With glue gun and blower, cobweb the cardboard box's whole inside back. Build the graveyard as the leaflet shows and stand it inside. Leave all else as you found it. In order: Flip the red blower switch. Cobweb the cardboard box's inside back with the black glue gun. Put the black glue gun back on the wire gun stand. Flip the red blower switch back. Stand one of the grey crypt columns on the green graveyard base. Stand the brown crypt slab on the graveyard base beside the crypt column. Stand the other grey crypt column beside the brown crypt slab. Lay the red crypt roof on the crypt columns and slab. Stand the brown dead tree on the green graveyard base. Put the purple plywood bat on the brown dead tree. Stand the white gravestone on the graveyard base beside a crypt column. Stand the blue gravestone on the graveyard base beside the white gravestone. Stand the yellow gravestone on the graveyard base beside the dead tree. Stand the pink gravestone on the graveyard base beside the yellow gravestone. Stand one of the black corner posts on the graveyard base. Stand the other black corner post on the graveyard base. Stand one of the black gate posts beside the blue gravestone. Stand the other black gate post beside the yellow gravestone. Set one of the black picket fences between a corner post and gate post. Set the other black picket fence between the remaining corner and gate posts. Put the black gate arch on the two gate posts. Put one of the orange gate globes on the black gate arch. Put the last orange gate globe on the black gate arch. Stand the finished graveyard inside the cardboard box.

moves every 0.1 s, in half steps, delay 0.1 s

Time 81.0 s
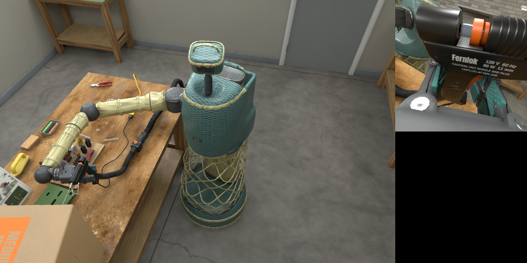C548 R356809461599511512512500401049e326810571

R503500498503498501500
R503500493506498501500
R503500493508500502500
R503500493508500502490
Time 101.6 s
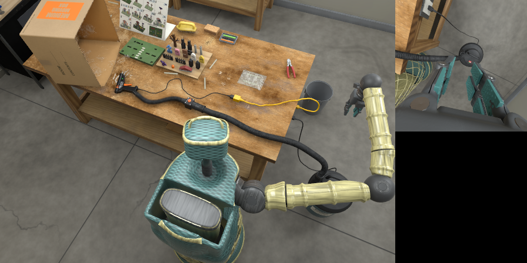C560 R684835461500600501596500471035e665804351

B489501458
B491501465
R504506502 B492501471
R506506500 B494501478
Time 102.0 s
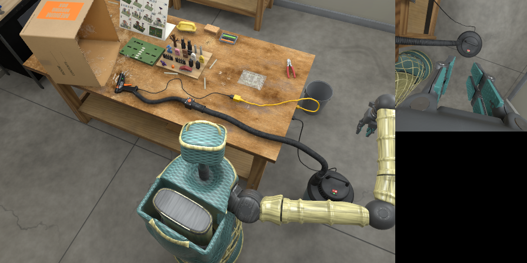C560 R690834434500600500592500460035e660804323

B497501485
R507506499
hold
hold
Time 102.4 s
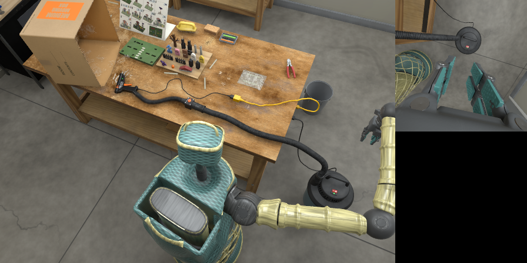C560 R693835425500600501590500457035e657805313

hold
hold
hold
hold
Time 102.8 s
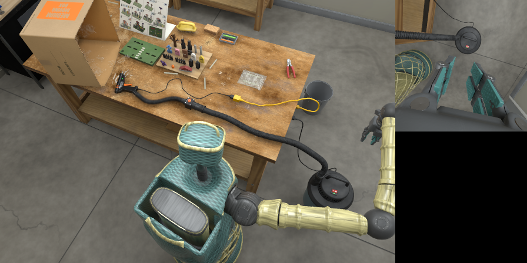C560 R693835425500600500590500457035e657805313

hold
hold
hold
R499504501 B500500500
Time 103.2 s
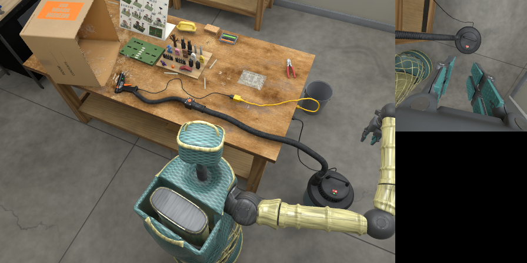C560 R694835425500600500590500457035e657805313

R499512501
R500526500
R504538499
R506552497
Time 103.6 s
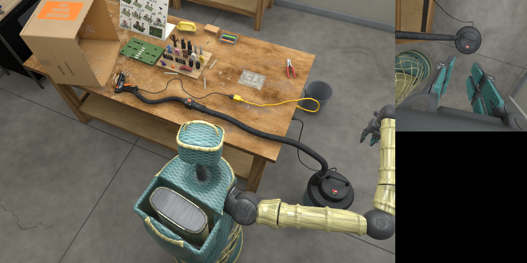C560 R694841425500600500590500457035e658806312

R506564497
R507578496
R512590495e505532490
R512600495e505534490
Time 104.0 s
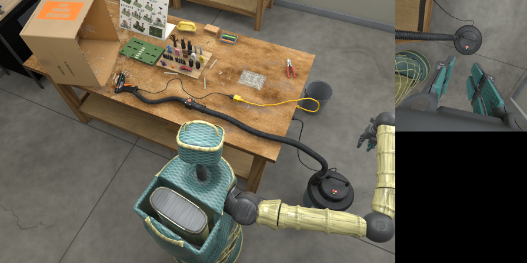C560 R696857424500600500590500457035e658812310

R513606496500502500500e505534493
R512606495e504532496
R512608495e503528495
R512608495e505528503
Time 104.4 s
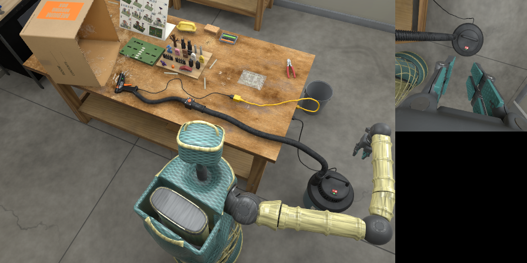C560 R699878423500600500590500456035e659817310

R512608495e504526502
R512608495e505524509
R513606496e506526513
R513606496
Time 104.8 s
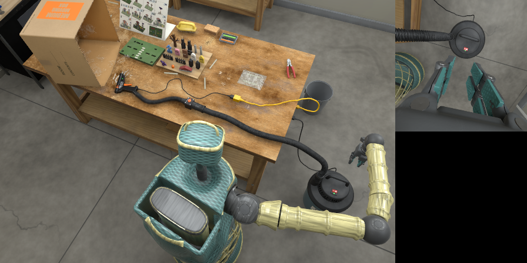C560 R702905422500600500590500456035e661824312

R512606495
R512606495
R512608495e507526526
R513608496e508534530
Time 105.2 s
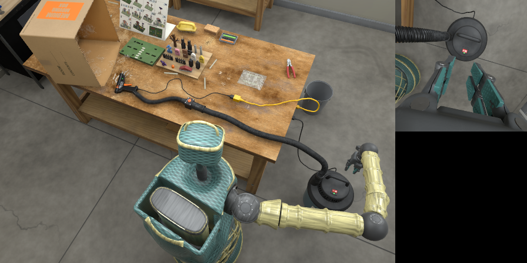C560 R705925421499600500590500456035e662827316

R512608495499502499500e507532532
R510606496e507534534
R507606499
R504608499501500499500
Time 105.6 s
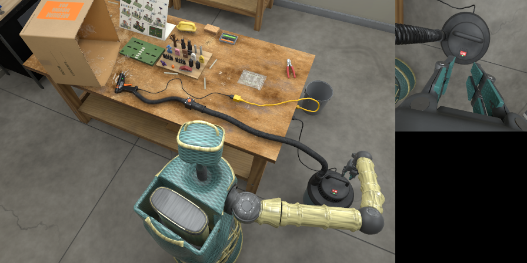C560 R707949421500600499590500456035e663834323

R503606497
R503600497e502544538
R500594500e501548537
R499584501
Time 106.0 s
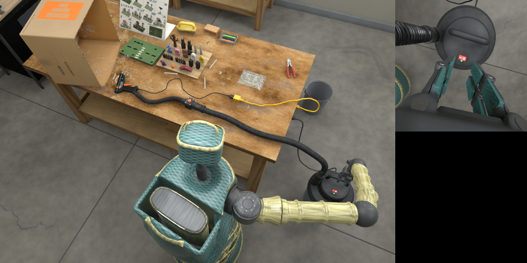C560 R708972420500600499590500456035e664843332

R500570500
R500554500
R499542501
R499528501
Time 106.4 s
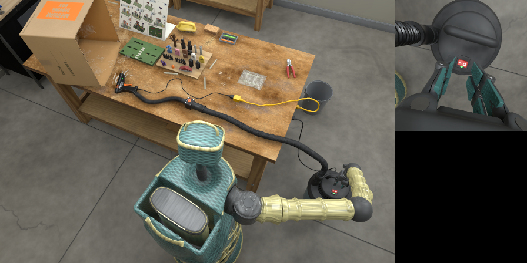C560 R709987420500600500590500456035e664850340

R499516501
R499506499
hold
R500498500
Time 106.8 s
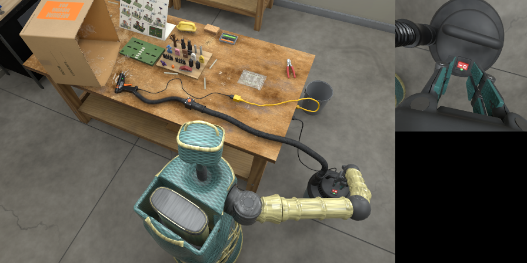C560 R709990420500600500590500456035e664853342

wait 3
R497508500
R497518500
R497532500500498500500e495522507
R496542501
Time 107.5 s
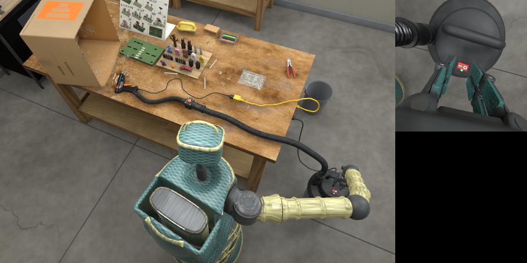C560 R708994420500600500590500456035e663855344

R494546500
R497540500
R499532499
R497526500500498500500
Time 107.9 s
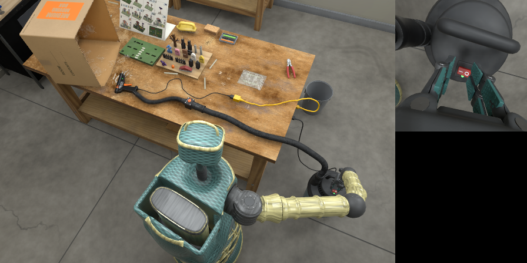C560 R708999420500600500590500456035e662861348

R500520500
R501516501
R499514501
R497512500
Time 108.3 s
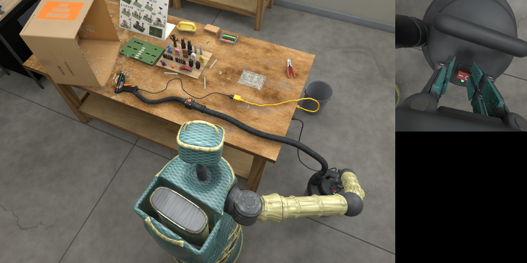C560 R708999420499600500590500457035e662864350

R500508500
R500510500
hold
hold
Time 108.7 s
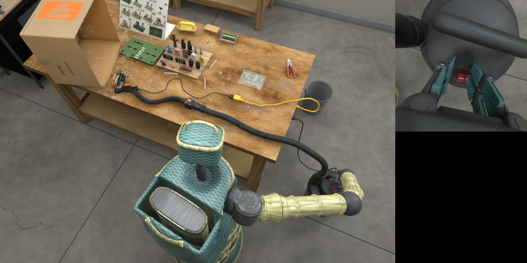C560 R708999420500600499590500457035e661865351

hold
R497496500
R497486500e501492483
R499470501
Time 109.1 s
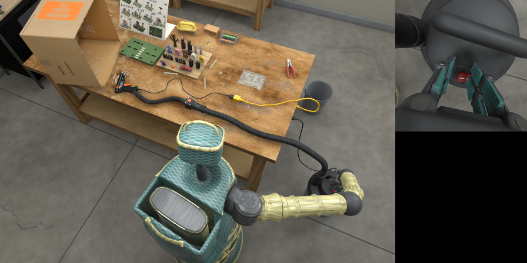C560 R708999420500600500590500457035e662864350

R499454501
R497436503
R496422498e509450462
R494408500e507446451
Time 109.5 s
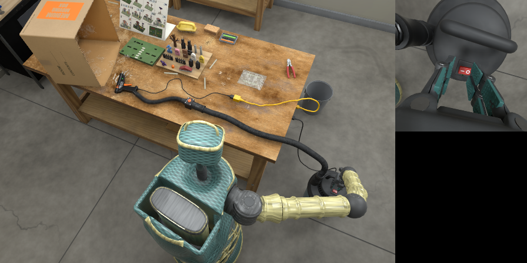C560 R707998420500600500590500457035e663858346

R493400501e505442452
R490392504e503442449
R486388505e501446450
R483388502e499450448
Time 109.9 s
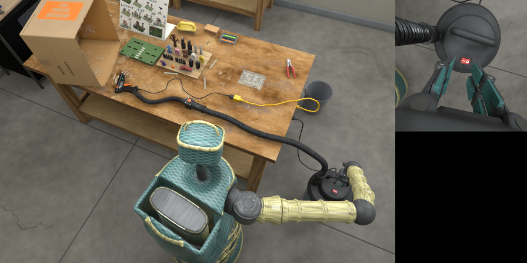C560 R706976421500600500590500457035e664846335

R486388502
R486388502
R484386503
R481386503e493468456
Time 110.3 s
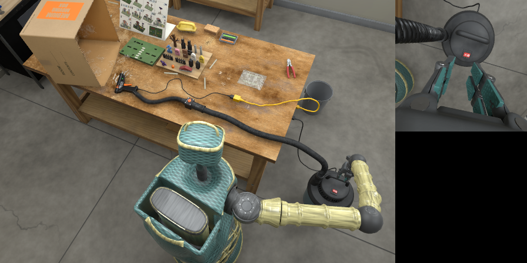C560 R702949421500600500590500457035e663834322

R484386503e492476459
R484386503
R484388503
R484386503
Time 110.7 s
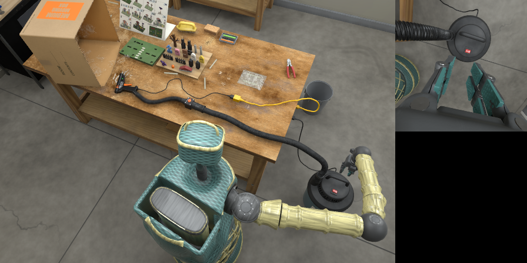C560 R699927421500600500590500457035e662829315

R484386503e493480477
R484386503e491480475
R484386503e494480484
R483386505
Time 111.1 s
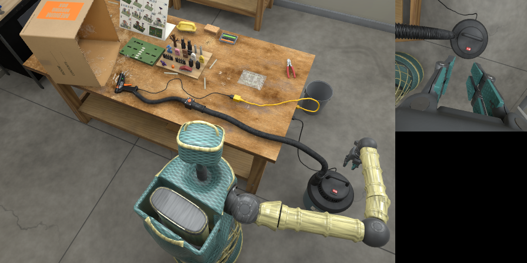C560 R696904421500600500590500457035e660824309

R480388507500502500503
R472394511500504500500
R465400518500506500504
R453408526500510500500e499476511
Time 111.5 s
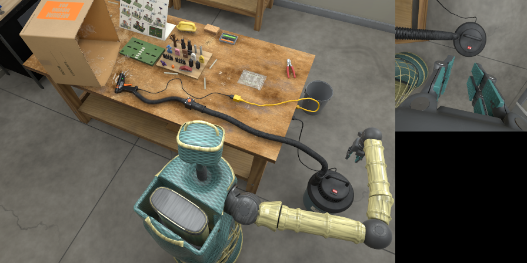C560 R690878424501600501589500455041e659818307

R443414532501514499507
R433424539503518500500
R427428544504520499507
R422430548503520497500
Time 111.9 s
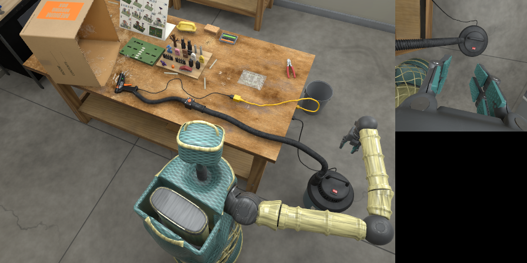C560 R678863430502600503584500445052e658813309

R421432547503520497507e499464535
R422432548504520499500e499466538
R422434548504522499506e496460541
R422432548504522499500e493452544
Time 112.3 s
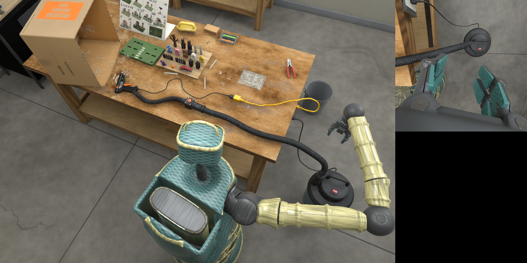C560 R662848440505600505574500433067e658805316

R419434548504520499507e492450545
R419430548504520499500e490448549
R421432547504522499506e486446550
R422434545503522497500e483444553
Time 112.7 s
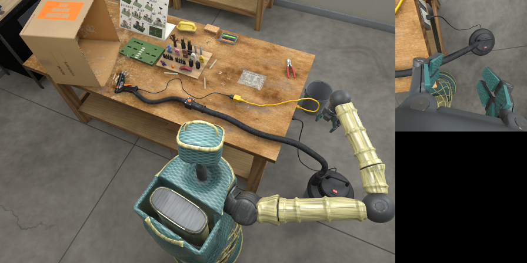C560 R643832451508599507561501421086e656791329

R421432547503520497507e480442553
R419432548506520497500e476440557
R421432547506522497507e471440555
R424434547504522499500e468440558
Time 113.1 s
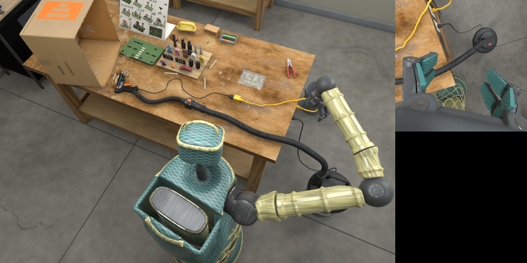C560 R626817461512599509547502412101e650778341

R424432547504520499506e466440558
R427438544504518499500e464444553
R431442540503518497503e463448549
R443452532503514497500e467458541
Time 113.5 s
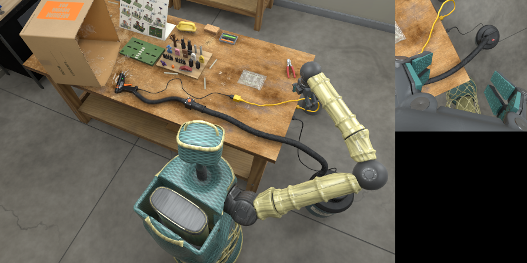C560 R612805469514599510535504406109e644768350

R456464526504512499500
R472474517503508500500
R482484510500504500500
R491494505500502500500
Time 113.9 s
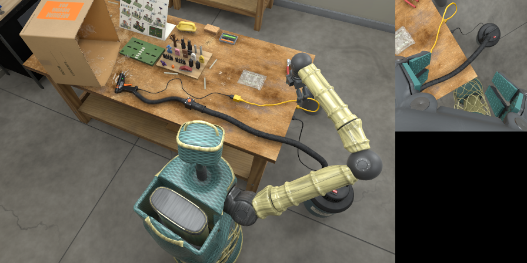C560 R603798474516598510527505404111e637760358

R497498503
hold
hold
hold
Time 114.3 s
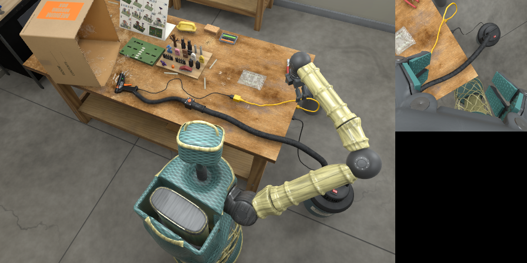C560 R603797475516598510527506404111e637760358

hold
R500502500
hold
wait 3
B497500505
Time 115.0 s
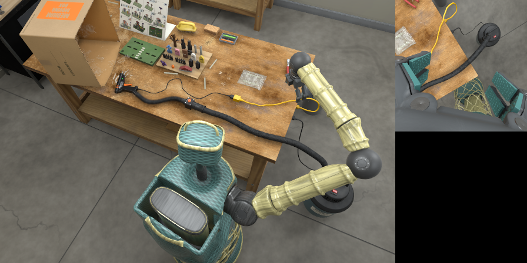C560 R603798475516598510527506404111e637760358

B490500514
B483500525
R493496498 B477499536
R494498503 B471499545
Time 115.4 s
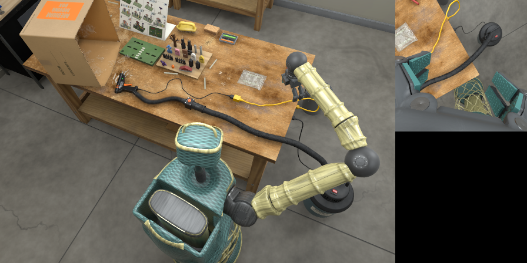C560 R597798476515598511531506405111e635760361

R496500504 B465498553
B460498560
B455497567
B452497572
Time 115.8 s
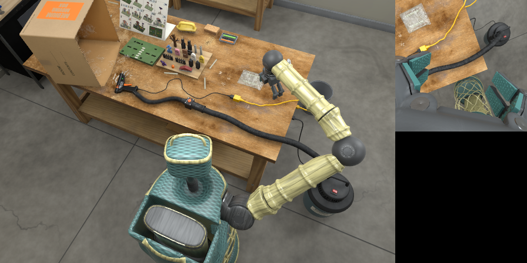C560 R569798481513598513545505411111e625760373

R497500500 B449496575
R499500501 B447496578
B446496579
B446496579
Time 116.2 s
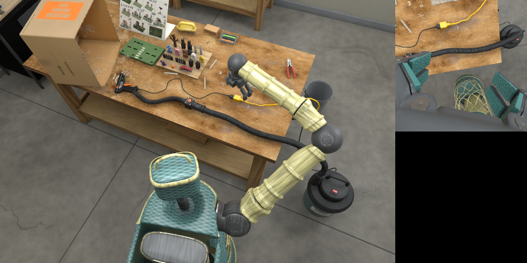C560 R523798478510598516566505425111e602759389

B446496579
B447496577
B450496573
B454497568
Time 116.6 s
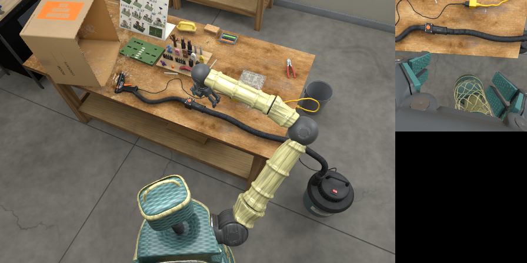C560 R483798464506598518582505443111e581759397

B458497561
R503500500 B463498553
B469498545
R503500500 B475498537
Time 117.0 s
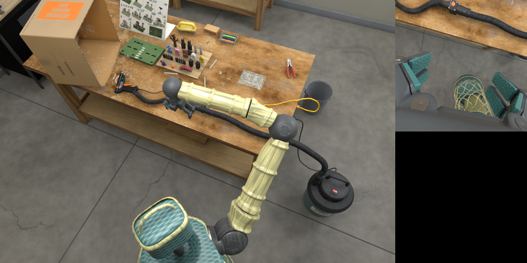C560 R458798449503598519590505457111e568759399

B481499528
B488499517
R504500502 B495499508
B503499508
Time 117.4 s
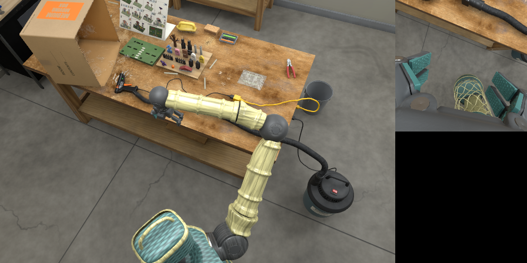C560 R446797439501598519594505465111e560760399

B513499518
B524500534
R491504505 B533501548
R490504504 B540502558
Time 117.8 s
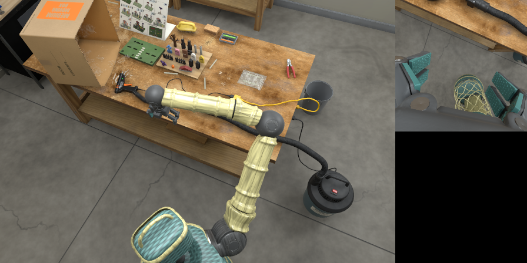C560 R438797443500598519595506469111e553760407

B547502566
R497498497 B553503573
B557504578
R493502501 B559504580
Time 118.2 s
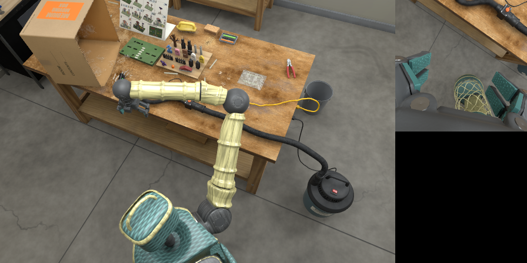C560 R392798454496598518599506490111e506760446

B560505580
B557504577
B553504570
B548504563
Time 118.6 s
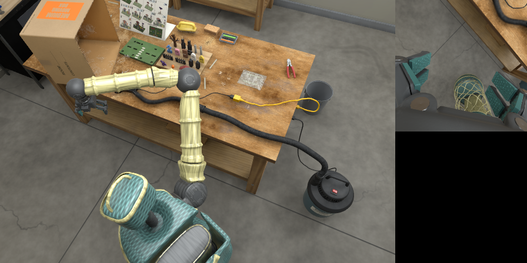C560 R340798454493598517599505512111e455759472

B541503554
B533502541
R506496497 B523502529
R509496498 B513501517
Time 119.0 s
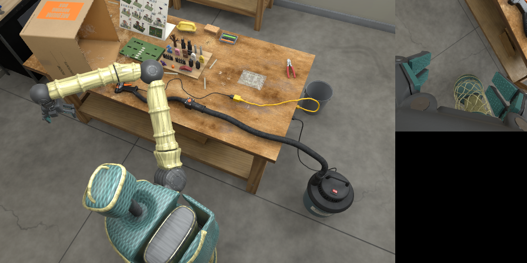C560 R307798447490598516596505527111e422759482

R507498499
R507496499
hold
hold
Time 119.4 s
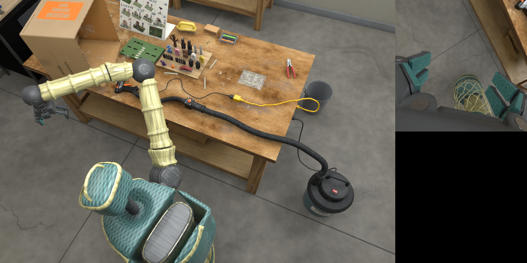C560 R304798446490598516596505529111e420759483

hold
hold
hold
B501500499
